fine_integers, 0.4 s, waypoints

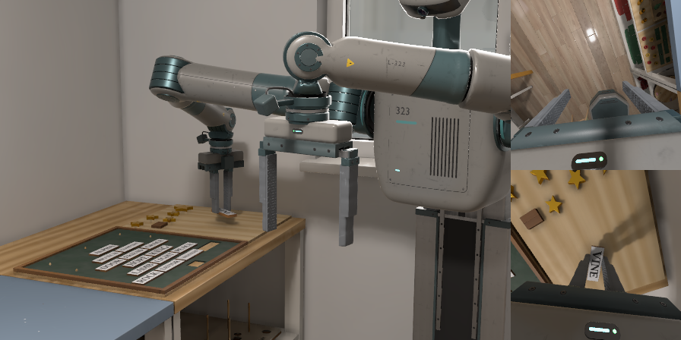R -34 -727 53, 0 -1 -100, -96 28 0, 29. L 709 92 272, 0 0 -100, 0 -100 0, 128. Camera 1658 752 572, -77 -61 -18, -62 78 0
-3354,-72655,5328,18799,-25133,68,2934,70931,9175,27194,-31403,-11,34,12800

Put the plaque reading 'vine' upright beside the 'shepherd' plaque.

7109,-65998,5312,28509,-13339,-10,2325,70920,9183,27203,-31423,-27,32,12800
